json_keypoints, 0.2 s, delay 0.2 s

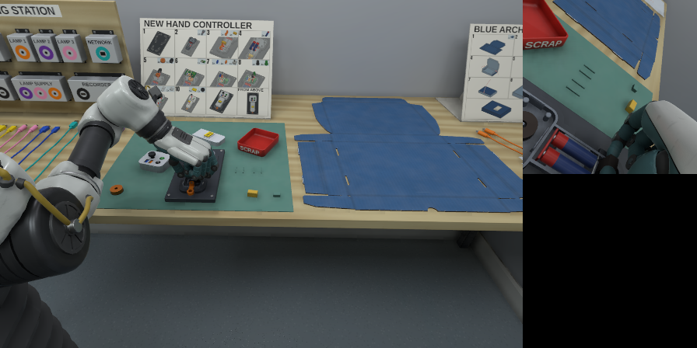R 341 -406 28, 0 -2 -100, -16 -99 2, 2, tips 18 34 106, 18 58 109, 7 44 63, -10 42 57, -22 41 51. Base. Camera -224 -463 458, 79 -12 -60, -14 -99 1
{"arm": {"points": [340.6, -403.6, 147.7, 342.5, -394.9, 27.5, 339.0, -416.5, 27.9], "thumb": [17.8, 33.8, 106.3], "index": [18.2, 57.6, 108.8], "middle": [6.5, 43.5, 63.2], "ring": [-9.9, 41.5, 56.6], "little": [-21.9, 40.9, 51.4]}, "base": [0.0, 0.0, 0.000]}

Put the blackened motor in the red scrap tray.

{"arm": {"points": [340.5, -402.7, 158.5, 342.3, -395.1, 38.4, 339.1, -414.9, 38.7], "thumb": [18.3, 37.6, 104.3], "index": [19.3, 51.1, 105.1], "middle": [6.5, 45.6, 62.5], "ring": [-9.9, 42.4, 55.8], "little": [-21.5, 40.9, 51.2]}}
